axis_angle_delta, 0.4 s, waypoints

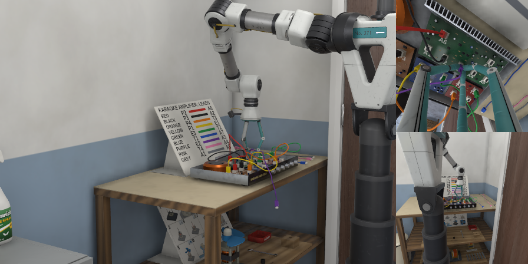R -67 -629 896, 0 -1 -100, -96 -27 0, 3, tips 0 -12 197, 4 4 198, -3 4 197. Base. Camera 1645 1029 1345, -65 -75 -15, -76 65 0

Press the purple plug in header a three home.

position: 0.0 0.0 -1.3; rotation: 0.63 0.18 -0.75 0.1; gripper: 4.6; thumb: 0.0 3.0 -1.3; index: -3.5 -2.2 -2.2; middle: 3.4 -2.2 -2.2
base: 0.0 0.0 0.0
